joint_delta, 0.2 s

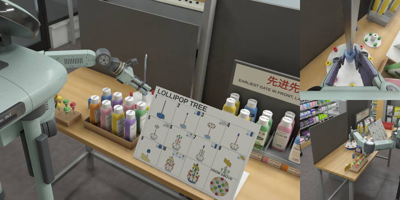R joints -63 97 88 111 76 40 9, 794 -98 124, 44 -62 -64, -81 -58 1, 24. Torso joints 618. Base. Camera -383 -745 946, 74 39 -55, 49 -87 4

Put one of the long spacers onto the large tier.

R502504501500501502498512 B500500500
